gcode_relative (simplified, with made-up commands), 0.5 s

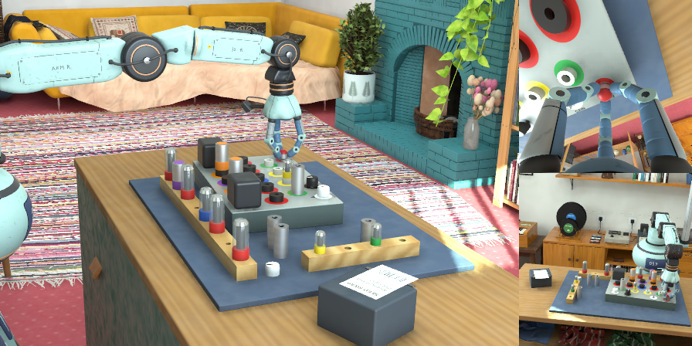R 720 12 83, 4 -1 -100, 90 44 3, 19, tips 0 -17 145, 14 8 146, -16 9 146. Base. Camera -61 -1744 646, 36 88 -31, 93 -37 1

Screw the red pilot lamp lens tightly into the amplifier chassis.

G91 G1 X1.2 Y-0.6 Z-0.5 A2.2 B0.4 C-59.5 S3.3
